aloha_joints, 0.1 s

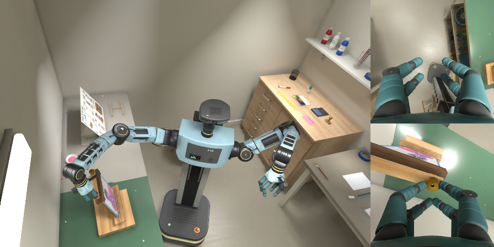R joints -45 121 38 54 123 -100 -63, 470 -526 411, -7 18 -98, 65 75 9, 20, tips 18 -17 131, 19 19 131, -19 7 127, -19 -5 127. L joints 32 131 3 120 -46 86 -50, 340 335 552, 31 0 -95, 26 -96 9, 36, tips 19 26 131, 19 -26 131, -19 -26 131, -19 26 131. Torso joints 796. Base. Camera 1033 -101 1589, -71 -2 -70, -15 98 12
[0.565, 2.281, 0.058, 2.088, -0.801, 1.509, -0.877, 0.32, 0.019, 0.026, 0.131, 0.019, -0.026, 0.131, -0.019, -0.026, 0.131, -0.019, 0.026, 0.131, -0.793, 2.110, 0.669, 0.937, 2.138, -1.742, -1.098, 0.18, 0.018, -0.017, 0.131, 0.019, 0.019, 0.131, -0.019, 0.007, 0.127, -0.019, -0.005, 0.127, 0.796, 0.000, 0.000, 0.000]

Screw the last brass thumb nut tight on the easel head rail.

[0.565, 2.281, 0.058, 2.086, -0.800, 1.510, -0.878, 0.32, 0.019, 0.026, 0.131, 0.019, -0.027, 0.131, -0.019, -0.026, 0.132, -0.019, 0.026, 0.131, -0.767, 2.130, 0.604, 0.936, 2.153, -1.749, -0.661, 0.04, 0.018, -0.005, 0.127, 0.019, 0.000, 0.124, -0.019, 0.001, 0.124, -0.019, 0.000, 0.124, 0.796, 0.000, 0.000, 0.000]
